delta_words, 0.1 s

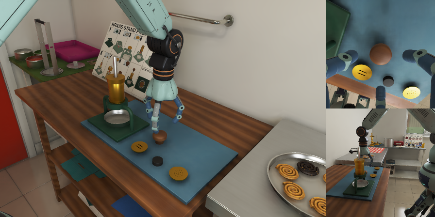R 9 415 641, -1 100 -1, 70 0 -71, 78, tips 0 -47 146, 41 23 146, -41 23 147. Base. Camera 1312, 2 50 87, 100 -4 0

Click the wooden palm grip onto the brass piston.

R left 1 down 16 tipaway 0 close 1t500500500i500500500m500500500 B500500500
